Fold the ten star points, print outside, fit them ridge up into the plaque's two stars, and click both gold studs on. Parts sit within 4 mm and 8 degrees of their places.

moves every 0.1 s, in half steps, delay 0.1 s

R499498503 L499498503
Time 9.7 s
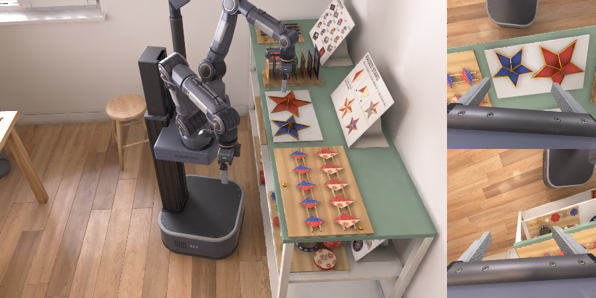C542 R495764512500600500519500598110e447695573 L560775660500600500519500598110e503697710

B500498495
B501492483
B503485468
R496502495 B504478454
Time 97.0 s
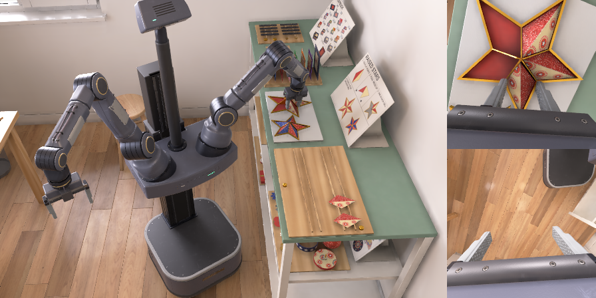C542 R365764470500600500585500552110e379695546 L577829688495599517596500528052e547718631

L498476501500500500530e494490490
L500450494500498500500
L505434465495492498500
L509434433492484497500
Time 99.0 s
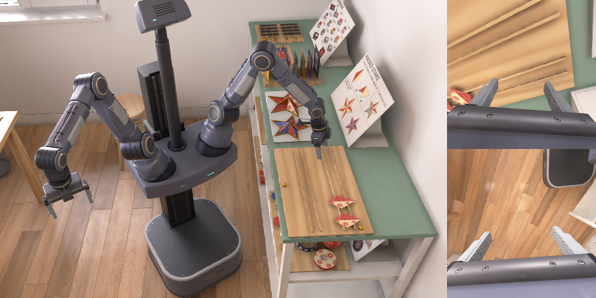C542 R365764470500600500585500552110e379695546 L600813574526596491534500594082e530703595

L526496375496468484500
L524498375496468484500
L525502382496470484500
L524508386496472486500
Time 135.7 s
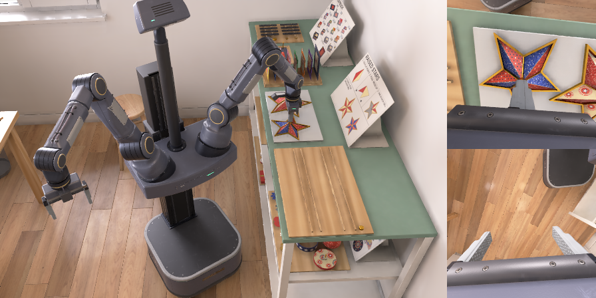C542 R365765470500600500585500552110e379695546 L569821649501600500496500600000e533703613

L498458501
L496454502
L498472501
hold
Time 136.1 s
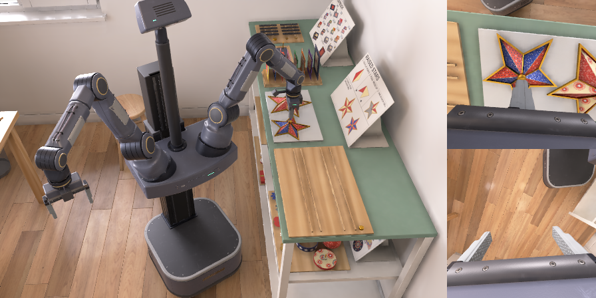C542 R365764470500600500585500552110e379695546 L569813649500600500495500600000e525699616

hold
hold
B501499500
B508496500
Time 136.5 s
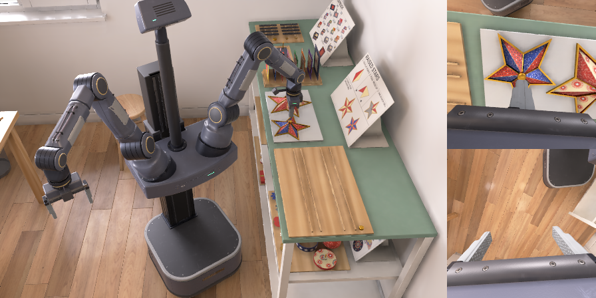C542 R365764470500600500585500552110e379695546 L569813649500600500495500600000e525699616

B520489500
L500498496 B533482501
B543477501
B546475501
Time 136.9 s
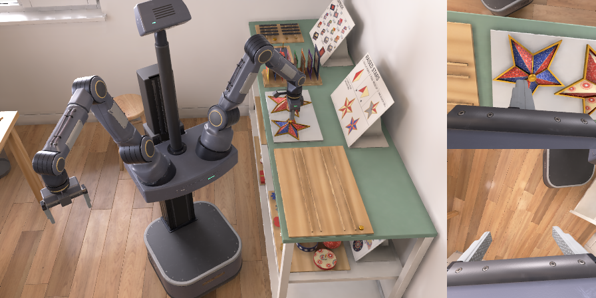C542 R366764455500600500585500552110e379695530 L570813635500600500495500600000e526699601

B546475501
B541478501
B529484501
B517491500
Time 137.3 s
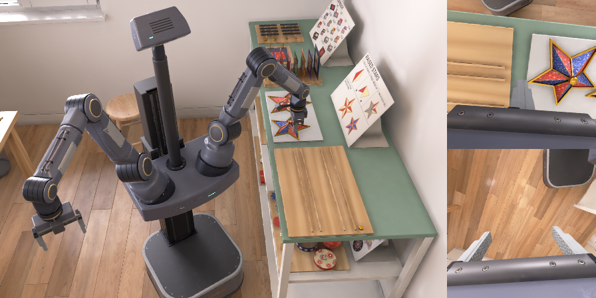C542 R368765435500600501585500553110e381695511 L571813616500600501495500600000e527699582

hold
L500502504498500501500
hold
hold
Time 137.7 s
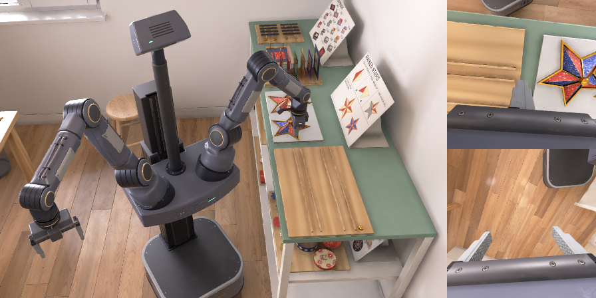C542 R368764434500600500585500552110e381695509 L571813614500600500495500600000e527699580

hold
hold
hold
L509500479500500500534
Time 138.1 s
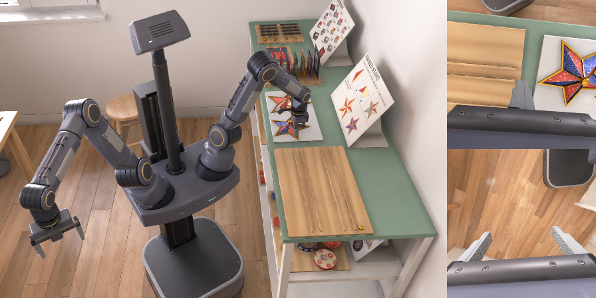C542 R368764433500600500585500553110e381695509 L571813613500600500495500600000e527699580

L519500453
L530500427
L540498408
L546498392
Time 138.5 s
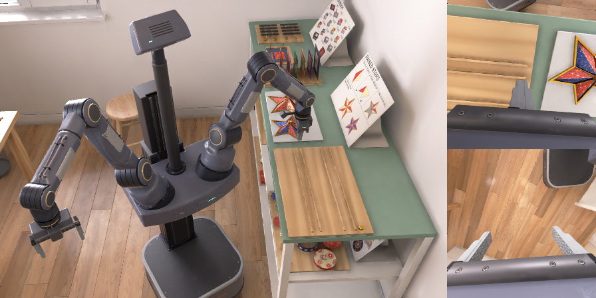C542 R368764433500600500585500553110e381695509 L576813601500600500495500600001e528699575

L551500383
L552500381e520518429
L550500380e519522425
L551500382e518526428
